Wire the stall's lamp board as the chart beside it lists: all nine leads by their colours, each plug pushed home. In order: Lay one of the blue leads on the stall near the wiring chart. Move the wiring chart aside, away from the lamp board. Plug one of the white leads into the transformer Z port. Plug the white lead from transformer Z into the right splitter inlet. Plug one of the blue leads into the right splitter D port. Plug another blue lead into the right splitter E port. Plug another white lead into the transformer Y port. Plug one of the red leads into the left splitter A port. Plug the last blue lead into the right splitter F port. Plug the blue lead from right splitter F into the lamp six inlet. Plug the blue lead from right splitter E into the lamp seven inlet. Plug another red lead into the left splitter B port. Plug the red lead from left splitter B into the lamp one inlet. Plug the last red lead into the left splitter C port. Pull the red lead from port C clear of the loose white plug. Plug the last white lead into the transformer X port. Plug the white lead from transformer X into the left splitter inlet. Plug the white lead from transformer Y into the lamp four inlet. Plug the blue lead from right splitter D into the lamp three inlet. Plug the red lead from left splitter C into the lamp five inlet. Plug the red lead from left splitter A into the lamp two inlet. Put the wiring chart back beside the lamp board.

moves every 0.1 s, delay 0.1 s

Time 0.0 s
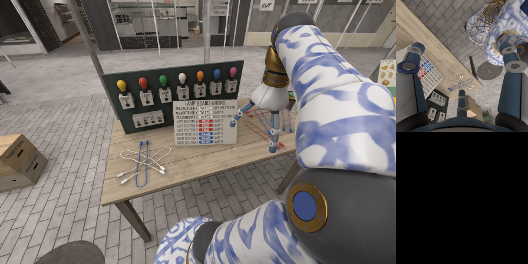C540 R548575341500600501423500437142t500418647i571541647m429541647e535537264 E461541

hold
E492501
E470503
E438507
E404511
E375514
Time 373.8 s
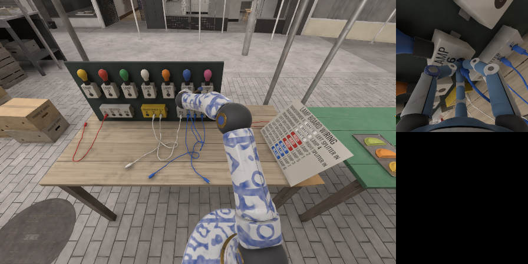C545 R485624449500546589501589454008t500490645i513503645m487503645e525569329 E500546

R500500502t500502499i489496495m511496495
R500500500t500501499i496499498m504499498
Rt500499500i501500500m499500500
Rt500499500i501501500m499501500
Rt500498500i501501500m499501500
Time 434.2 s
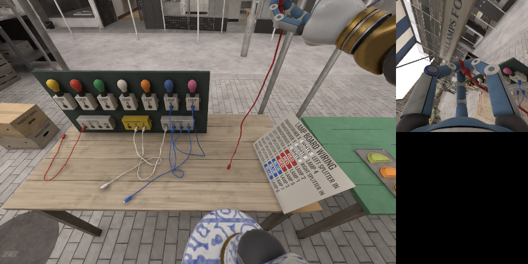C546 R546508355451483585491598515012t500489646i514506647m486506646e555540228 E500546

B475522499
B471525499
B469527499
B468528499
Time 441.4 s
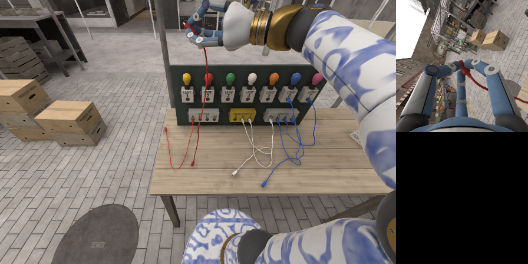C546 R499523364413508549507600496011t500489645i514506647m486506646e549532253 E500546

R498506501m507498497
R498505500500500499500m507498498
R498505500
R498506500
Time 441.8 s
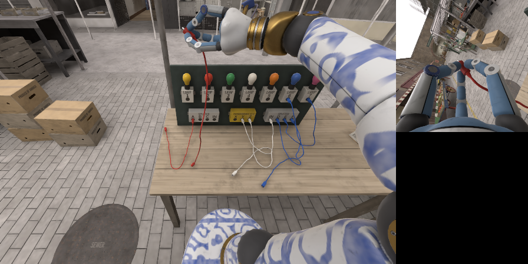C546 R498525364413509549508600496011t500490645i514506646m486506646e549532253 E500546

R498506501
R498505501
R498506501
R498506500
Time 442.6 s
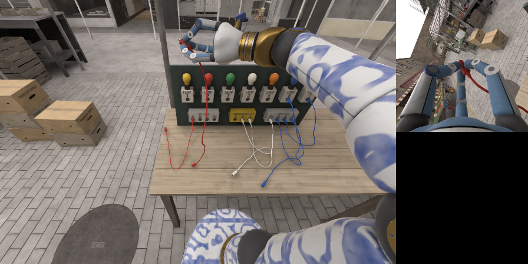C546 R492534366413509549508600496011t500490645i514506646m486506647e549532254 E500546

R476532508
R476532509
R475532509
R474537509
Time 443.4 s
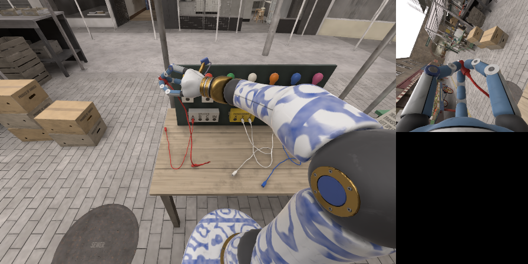C546 R470565374413509549508600496011t500490645i514506646m486506647e537532268 E500546

R475541509
R484526505
hold
R500500499
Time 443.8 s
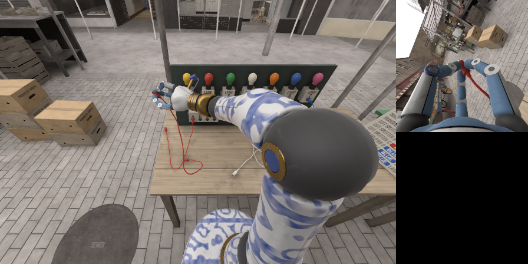C546 R463577376413509549508600496011t500490645i514506646m486506647e531533275 E500546

hold
hold
R500499500500500501500i494499498
R501499500
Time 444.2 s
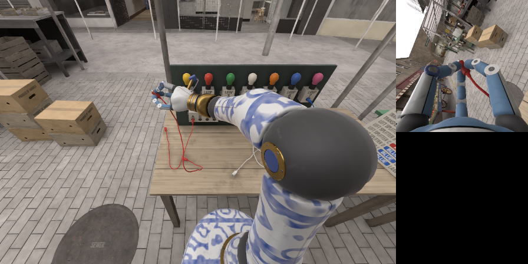C546 R463576376413509549508600496011t500490645i514506646m486506647e531533275 E500546

hold
Ri493499497
hold
hold
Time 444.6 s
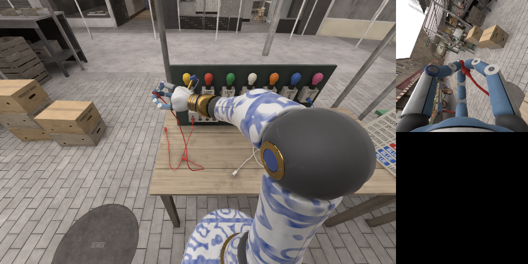C546 R463576376413509549507600496011t500490645i514506647m486506647e531533275 E500546

Rm508498496
hold
hold
R500500500
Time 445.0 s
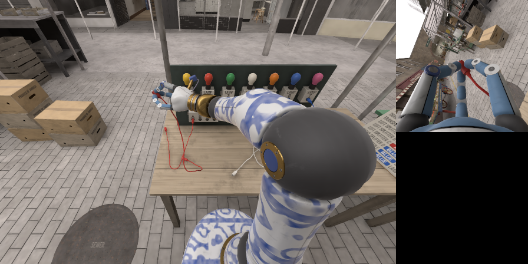C546 R463576376413509549507600496011t500490645i514506647m486506646e531533275 E500546

R500502501500501499500
R499516507498502496500
R498545519493506489500
R501575532486512481500
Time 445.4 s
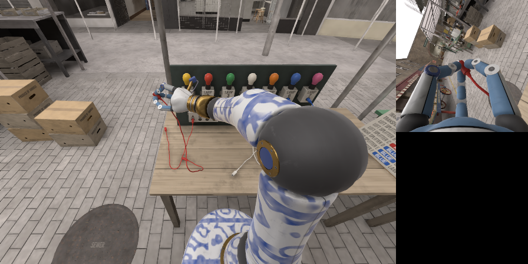C546 R463589382418521553517598488011t500490645i514506647m486506646e528534279 E500546

R510591537481518476500
R520591537479522475500e476515532
R525577532480521479500e481516530
R522554523484517485500e487513524
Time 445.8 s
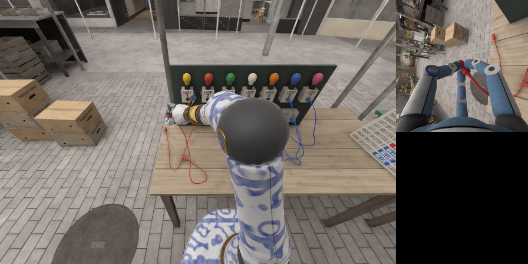C546 R472624396445558560537581455011t500490645i514506647m486506646e518540292 E500546

R515531514490512491500
R508514506495506495500
R504505502
R502501501500501499500
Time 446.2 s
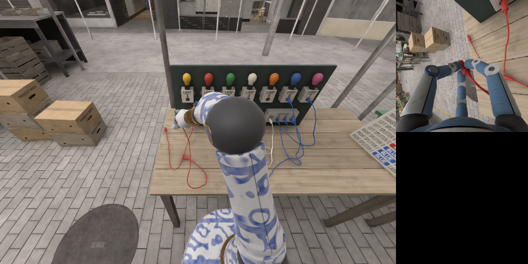C546 R475630399453565560538576447011t500490645i514506647m486506646e515543296 E500546

hold
R500499500
hold
hold
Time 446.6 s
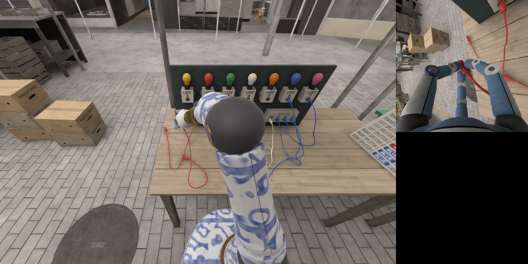C546 R475630399454565560538576447011t500490645i514506647m486506646e515543296 E500546

hold
hold
hold
hold
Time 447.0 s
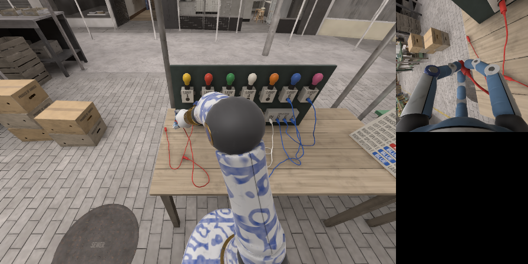C546 R475630399454565560538576447011t500490645i514506647m486506646e515543296 E500546

hold
hold
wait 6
R501501500
R506511505499504497500
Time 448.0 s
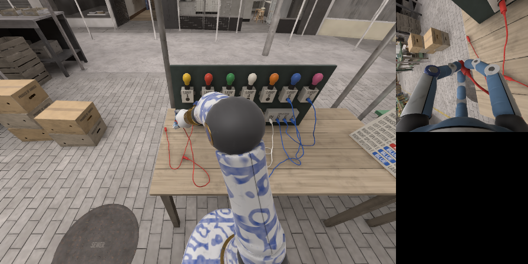C546 R475630399454565560538576447011t500490645i514506647m486506646e515543296 E500546

R517531515497511491500e491512516
R528547525496517486500e486520526
R532548528499519485500e485524528
R525534521501515488500e488519521
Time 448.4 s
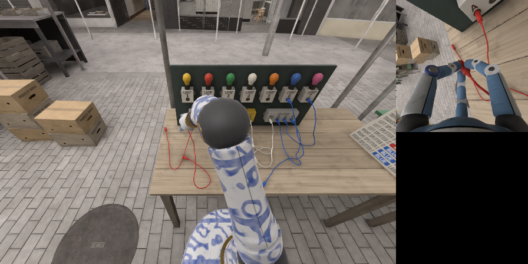C546 R485646408478573565538567437011t500490645i514506647m486506646e510550305 E500546

R513516510501508494500e494510510
R504503503501503498500e498503503
Re499500500
hold
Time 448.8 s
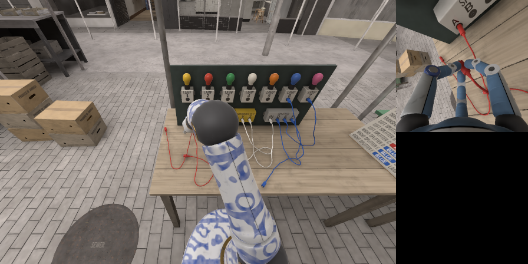C546 R489651410486573567537566435011t500490645i514506647m486506646e509553308 E500546

hold
hold
hold
Rm507499497
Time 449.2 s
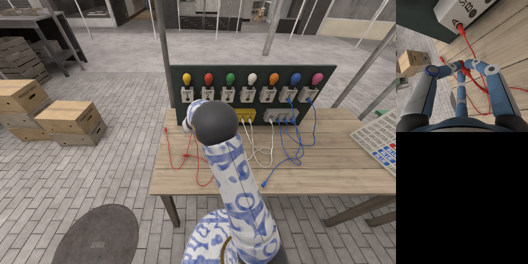C546 R489651410487573567537566435011t500490645i514506647m486506646e509553308 E500546

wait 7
Rt501500500
hold
R507508505502504498500
R514516515507509496500
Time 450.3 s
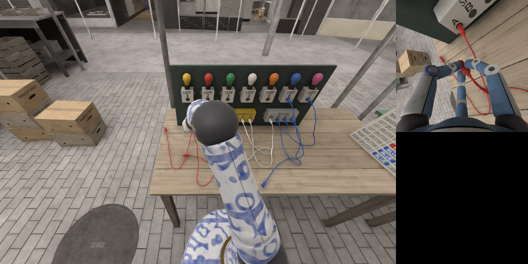C545 R490652411489573568537566435011t500490646i514506647m486506646e510553309 E500546

R520522524511513494500i493500497
R520522527513514494500
R520524525512514494500
R521525525512514493500
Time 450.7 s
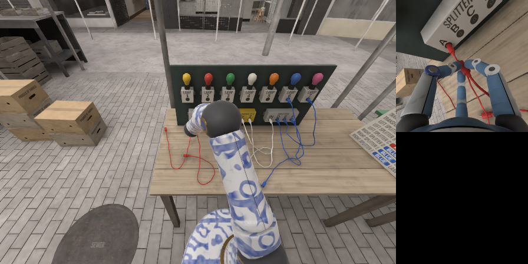C546 R500662423511560579530574440011t500490645i514507646m486506646e513563321 E500546

R518520520510511494500
R509510509506506497500t500501499i493497497m506498497
R502502502
R500500499
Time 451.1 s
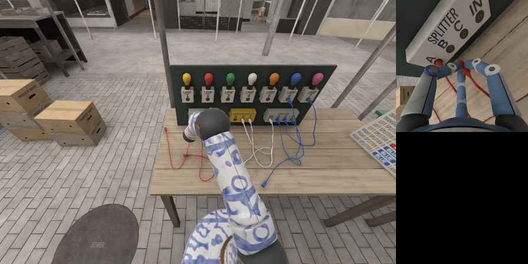C546 R503666427519553582528578443011t500490645i514506646m486506646e510571326 E500546

Ri493498498
hold
Rm507499498
R500499500i493499497
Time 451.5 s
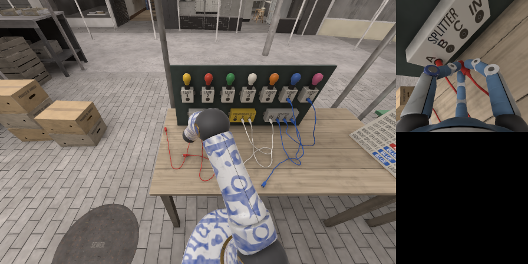C546 R503666427520553582528578443011t500490645i514506647m486506646e510571326 E500546

hold
hold
hold
R500499508t500503499i490497495m510497495
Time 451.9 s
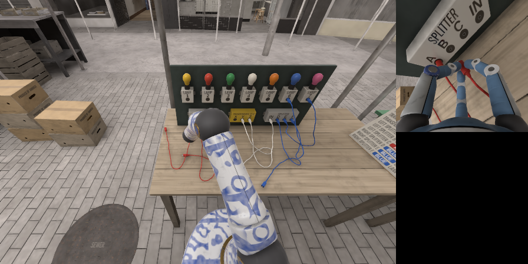C546 R503666427520553582528578443011t500490645i513506647m486506647e510571326 E500546

R501497515i489497495m511496495
R502497519
R502497517501500500500i489497495m511497495
R501498510
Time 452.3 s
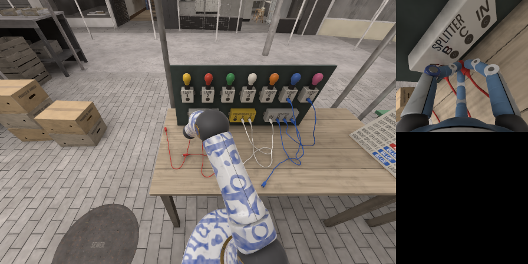C546 R504665433520553582528578443010t500491645i513506646m486505646e510574328 E500546

hold
Rt500504498i489496495m511496495
hold
hold
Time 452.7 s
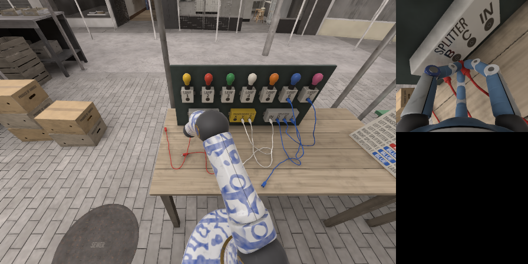C546 R504664434520553583528578444009t500491645i513506646m486505646e510574328 E500546

R501500501503499500500
R501501502505498500500
R501501503
R500500503
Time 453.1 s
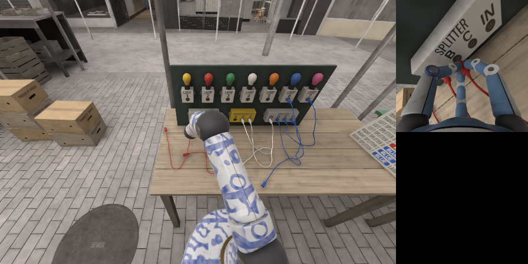C546 R504664435518549585529580448009t500491645i513505646m486505646e511575329 E500546

R500499504
R500499505
R500499505
R500499504
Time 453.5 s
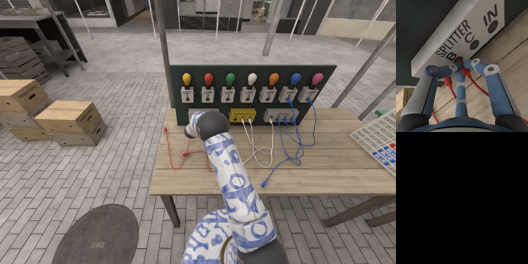C546 R504664437518549585529580448009t500492644i513505646m486505646e511576330 E500546

R500500503
hold
hold
hold
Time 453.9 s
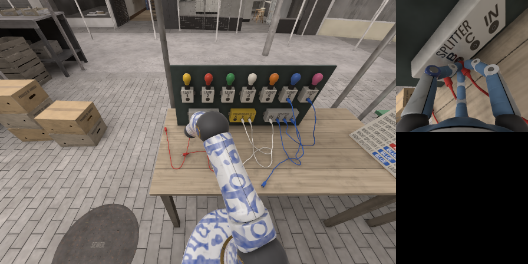C546 R504664437518549585529580448009t500492644i513506646m486506646e511576330 E500546

R500499502t500504498i487495494m513495494
R500499503500499500500i487494493m514495493
R500499504
R500499505t500504498m514494493
R500499505
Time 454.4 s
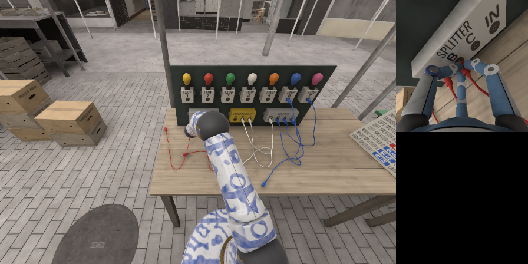C545 R504664438517549585529580448008t500493644i513505646m487506646e511576330 E500546

R500499505
R501499505
hold
hold
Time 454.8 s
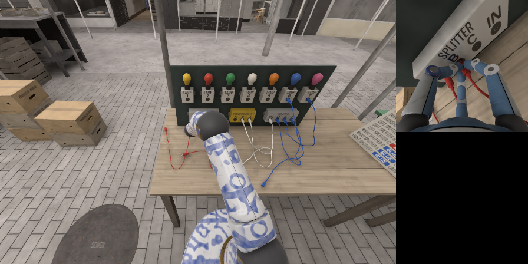C545 R504664438517549585529580448007t500494644i513505646m487506646e511577330 E500546

hold
R500500502t500501499i489496494m512495494
R500500500t500493502i497501498m504500498
Rt500485503i506506500m495505500
Rt500483503i509508501m492507501
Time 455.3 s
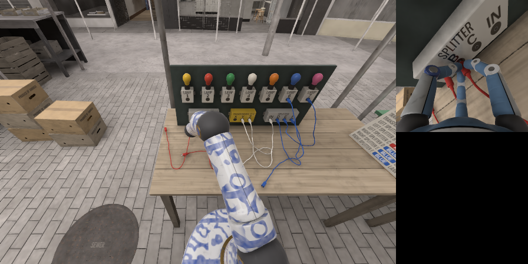C546 R504664438517549585529580448014t500487645i514506646m486507646e511576330 E500546

Ri509508501m491507501
R501501499501500500500i505504501m492505501
R502503498506499500500t500495501i502501500m495504500
R503507497510498499500t500495501e499509504
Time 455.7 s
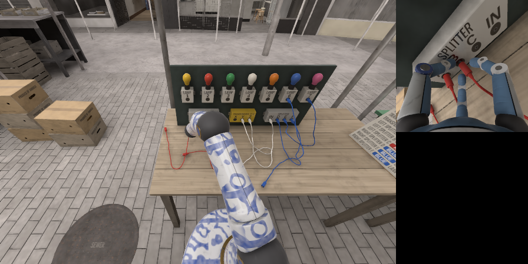C546 R504664438517546587530582451035t500477646i522513647m477514647e512577330 E500546

R502509496513497500500
R501508496513497500500t500499500m499500500
R501504497509498500500t500501500m502498500
hold
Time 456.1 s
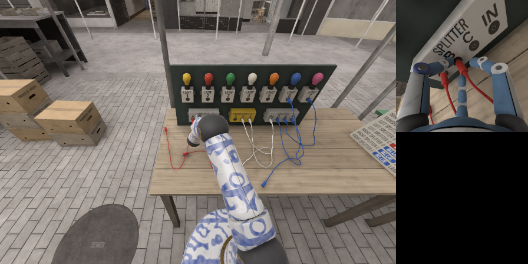C546 R505666436514532594531588465037t500474647i522513646m476514647e512581332 E500546

hold
Rt500501500
Rt500503500i498499500m502499500
R500500500t500505500i496498500m504497500
Rt500505500m504497500
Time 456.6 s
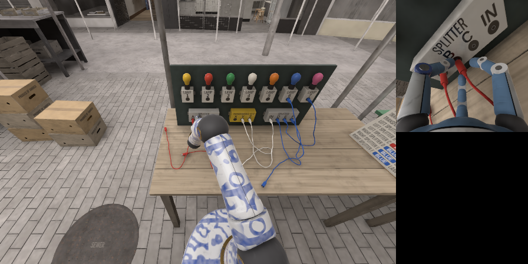C546 R505667436514531594532589466029t500478647i520511646m480512647e512582332 E500546

Rt500505500i496498500m504497500
Rt500505500i496498500m505498500
Rt500505500i496498500m505498500
Rt500505500i496498500m505498500
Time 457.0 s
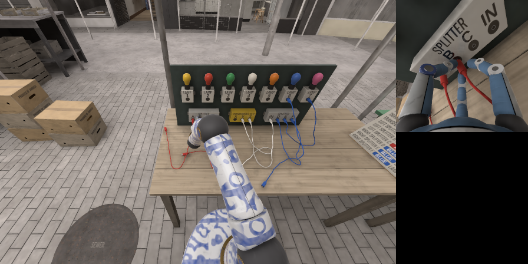C546 R505666436514531594532589466020t500483647i516509647m484509647e512582332 E500546

Rt500500499i496497500m505497500
Rt500499499i496497500m505497500
Ri496497500m500499499
Rt500506498i494497497m507496496
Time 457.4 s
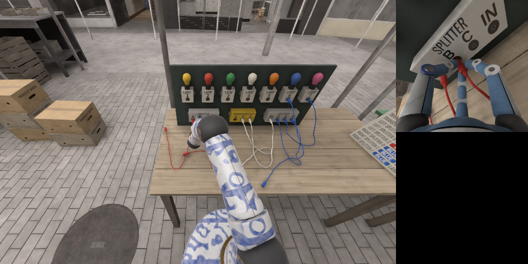C546 R505667436514531594532589466015t500483646i513507647m487507648e512582332 E500546

Rt500517492i481490487m520488486
Rt500521489i476487482m526485482
Rm525486482
R501500500499500500500t500520489i476487483m526486481
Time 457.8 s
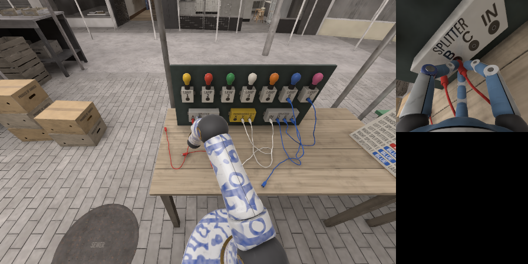C546 R505666436514531594532589466011t500485646i511506645m488506646e512582332 E500546

R500499501496500500500t500523487i474486480m529484478
R500498502493500500500t500525485i471484476m532483474
R500499505494499500500t500526484i470483474m533482472
R500500509t500525484m533481472
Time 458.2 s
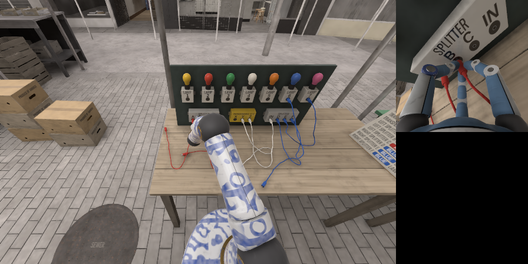C545 R505666438513537592532586460010t500487645i511506645m489507646e512579332 E500546

R500501512
R500501514499500500500
R500502512498500500500
R500501509498500500500
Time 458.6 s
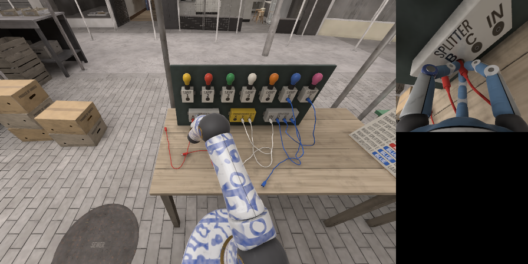C545 R504666440513539591532586459010t500488644i511507645m489508646e512580333 E500546

R501502504500500500500
R501502499
R501502499501500500500
hold
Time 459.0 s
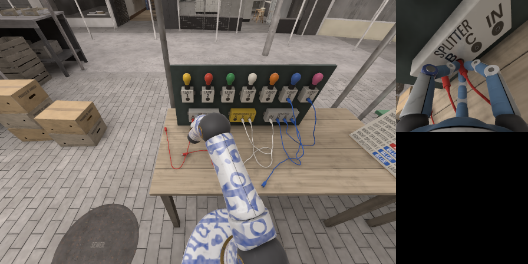C546 R504666438513538592532586460010t500487645i511506645m489507646e513580332 E500546

hold
Rt500519489i476487483m526485481
Rt500507497i491495495m510494495
Rt500499500i501500500m499500500
Rt500499500m499501500
Rt500499500i501501500m499501500
Rt500499500i501501500m499501500
Rt500495500i505504500m494504500
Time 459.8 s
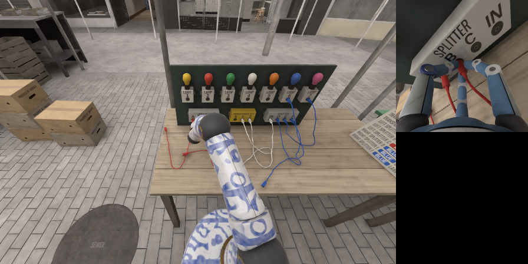C546 R505666438513538591532586460016t500484645i513507645m486509647e513580332 E500546

Rt500490500i508505500m492504499
Rt500489501i507504501m493503500
Rt500494501
R499499499i502501501
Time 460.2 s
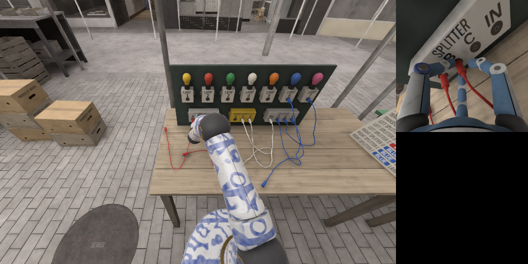C546 R505666438513538591532586459032t500476645i520512646m479512646e513580332 E500546

R498496495t500497502
R497490488t500496502i502501500m499501500
R494482477t500499501
R491475467t500501500
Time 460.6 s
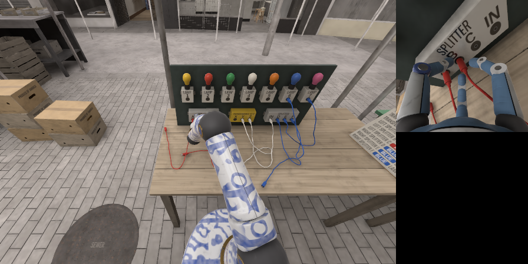C546 R503662433513538591532586460036t500473647i522513646m478513646e512575329 E500546

R490471463e494466474
R490472464
R494483477
R498494492
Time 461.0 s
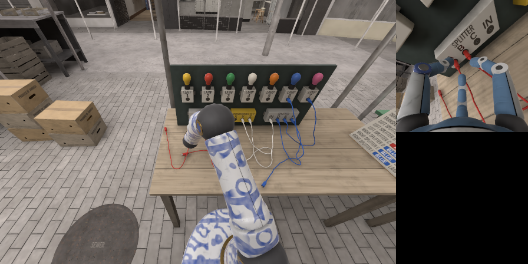C545 R500652420513538592532586460036t500474647i522513646m478513646e511562320 E500546

R500500500
hold
hold
hold
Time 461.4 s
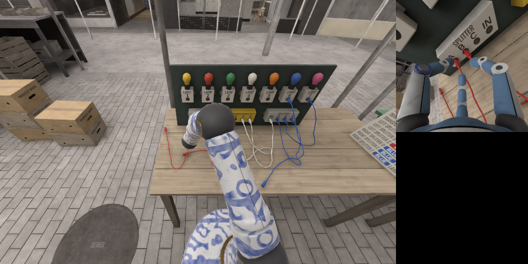C546 R500652420513538591532586460036t500474647i522513646m478513646e511562319 E500546

R501500500500501500500
R504502499499503501500
R509506498497507503500e505501504
R514511497495511506500e510502507
